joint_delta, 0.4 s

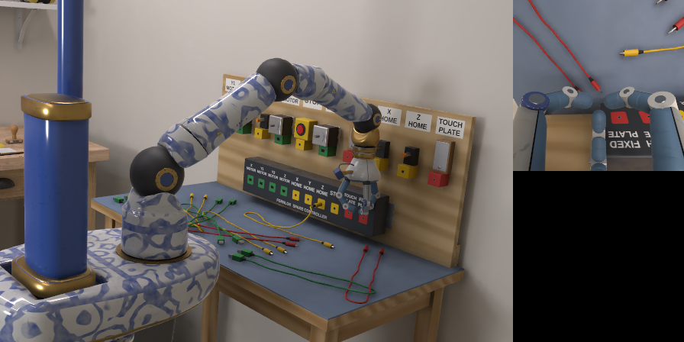R joints 12 48 9 66 -10 66 -58, 644 -79 107, 1 -4 -100, 56 83 -3, 16, tips 0 -17 133, 14 8 133, -13 8 132. Torso joints 577. Base. Camera -678 -1105 582, 66 72 -23, 75 -66 7

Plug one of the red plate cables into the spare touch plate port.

R535598464363544544611501t500500500i500500500m498501501 B500500500
